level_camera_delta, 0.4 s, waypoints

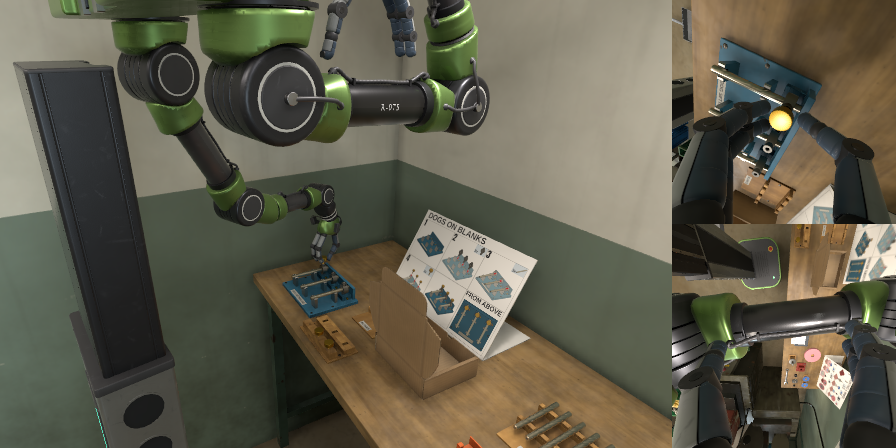R 48 11 684, 0 100 0, 80 0 60, 126, tips 0 -75 146, 12 74 147, -12 74 147. L -42 700 1355, -16 97 -17, 69 23 69, 29, tips 0 24 145, 12 -23 146, -12 -22 146. Base. Camera 1642, 0 39 92, 100 0 0

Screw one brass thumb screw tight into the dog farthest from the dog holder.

R500500500500500500500 L500500500500502500488t500493500i500506500m500508500 B500500500
